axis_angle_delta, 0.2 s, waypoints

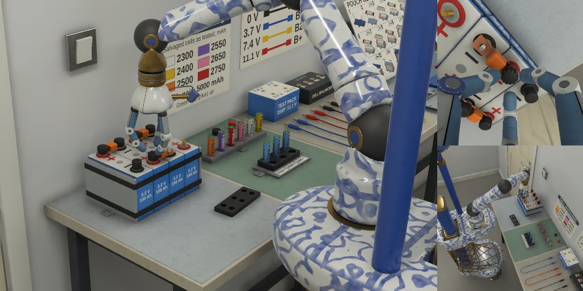R 537 122 157, 0 0 -100, -32 95 0, 28, tips 0 -22 147, 19 11 147, -19 11 146. Base. Camera -502 1179 853, 57 -70 -43, -77 -63 2

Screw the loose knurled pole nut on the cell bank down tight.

position: 0.0 0.0 0.0; rotation: -0.01 -0.02 1.00 26.5; gripper: 2.8; thumb: 0.0 0.0 0.0; index: 0.0 0.0 0.0; middle: 0.0 0.1 0.0
base: 0.0 0.0 0.0
